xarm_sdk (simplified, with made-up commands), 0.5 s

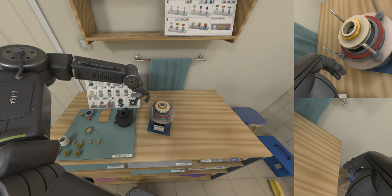R 419 -385 383, 0 0 -100, 100 0 0, 81, tips 13 -10 103, 18 89 104, 3 90 105, -11 90 102, -24 88 86. L 508 183 214, -11 27 -96, -78 58 25, 62, tips 13 -2 104, 20 -76 105, 6 -76 105, -8 -34 56, -18 -33 50. Base. Head 18 42. Camera 132 25 612, 71 23 -67, 31 -95 0
right.set_servo_cartesian([418.6, -384.7, 382.7, -179.9, -0.1, 90.1])
right.set_gripper_position(850)
right.move_thumb(12.5, -10.4, 103.3)
right.move_index(17.8, 89.0, 104.3)
right.move_middle(3.3, 89.6, 105.3)
right.move_ring(-10.6, 89.9, 102.2)
right.move_little(-23.7, 87.8, 85.8)
left.set_servo_cartesian([507.6, 182.8, 214.2, 165.3, 8.4, -129.0])
left.set_gripper_position(652)
left.move_thumb(12.5, -1.7, 104.2)
left.move_index(19.8, -76.2, 105.3)
left.move_middle(5.8, -76.2, 105.0)
left.move_ring(-8.1, -34.1, 55.7)
left.move_little(-17.6, -32.5, 49.8)
base.move(0.0, 0.0, 0.0)
head.move(17.9, 41.9)

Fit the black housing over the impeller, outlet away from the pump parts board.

right.set_servo_cartesian([418.8, -384.4, 382.6, -179.9, 0.0, 90.1])
left.set_servo_cartesian([495.1, 237.2, 182.9, 174.2, 7.4, -105.1])
left.set_gripper_position(655)
left.move_thumb(12.6, -1.6, 104.2)
left.move_index(19.8, -77.1, 105.2)
left.move_middle(5.8, -76.4, 105.0)
left.move_ring(-8.2, -34.1, 55.0)
left.move_little(-17.1, -32.6, 49.0)
